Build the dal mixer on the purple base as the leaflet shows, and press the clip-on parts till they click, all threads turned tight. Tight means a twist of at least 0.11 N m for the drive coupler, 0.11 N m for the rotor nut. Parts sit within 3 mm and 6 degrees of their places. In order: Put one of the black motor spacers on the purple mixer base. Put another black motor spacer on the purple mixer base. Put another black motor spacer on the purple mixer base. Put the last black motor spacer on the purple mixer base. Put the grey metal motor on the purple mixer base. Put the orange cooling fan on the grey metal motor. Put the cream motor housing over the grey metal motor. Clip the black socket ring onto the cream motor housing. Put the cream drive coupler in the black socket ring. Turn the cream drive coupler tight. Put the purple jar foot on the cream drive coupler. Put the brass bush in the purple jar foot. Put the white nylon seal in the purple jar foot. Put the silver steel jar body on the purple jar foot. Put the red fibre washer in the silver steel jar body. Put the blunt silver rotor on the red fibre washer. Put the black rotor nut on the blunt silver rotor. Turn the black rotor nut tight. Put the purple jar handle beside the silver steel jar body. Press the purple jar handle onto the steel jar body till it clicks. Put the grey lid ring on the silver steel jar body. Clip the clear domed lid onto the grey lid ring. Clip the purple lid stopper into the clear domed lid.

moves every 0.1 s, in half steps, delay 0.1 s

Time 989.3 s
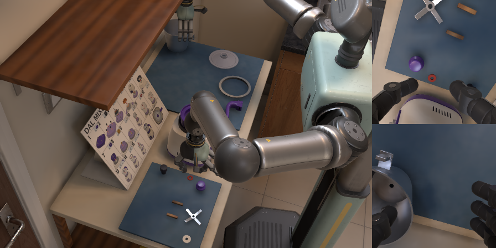C548 R510780646500600500508500400082t500449645i523549647m500549647r477549647e574692609 L518783450500600501400500497034t500527645i523402633m500475646r477397629e539682385

L496560382500448500500e546540422
L496558384497448500500
L496554392499452502500
L497548407500458500500
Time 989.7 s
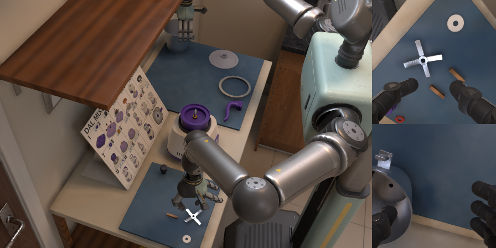C548 R510780646500600500508500400082t500449645i523549647m500549647r477549647e574692609 L517796425500600500409500459034t500527645i523402633m500475646r477397629e549692367

L500532434500472500500
L499516463499484502500
hold
hold
